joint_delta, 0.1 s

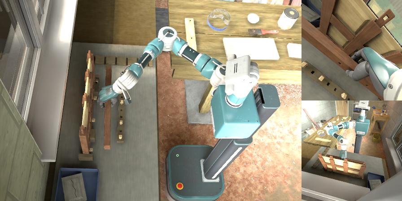R joints 90 45 -89 101 61 -66 53, 614 -107 163, -1 0 -100, 99 16 -1, 24, tips 16 25 124, 21 65 126, 4 63 125, -12 61 122, -27 59 109. Torso joints 679. Base. Camera 559 686 1615, -10 -49 -86, -99 3 10

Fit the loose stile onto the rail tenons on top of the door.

R571496529489578437469485t502529489i499482494m500492497r500495498l500500500 T497 B500500500
